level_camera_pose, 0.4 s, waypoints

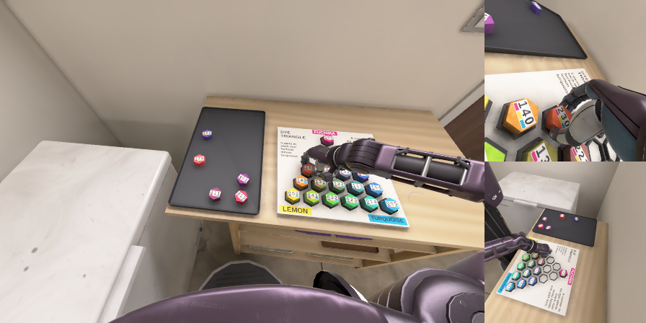R 219 501 324, 0 100 0, -40 0 91, 31, tips 13 17 104, 20 61 105, 5 61 106, -8 34 48, -18 34 43. Base. Camera 1388, 0 82 57, 100 0 0
R555625331500600500460500591031t500500500i500500500m500500500r500500500l500500500 B500500500

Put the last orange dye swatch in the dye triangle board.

R555626331500600500460500591016t500507499i500497499m500497499
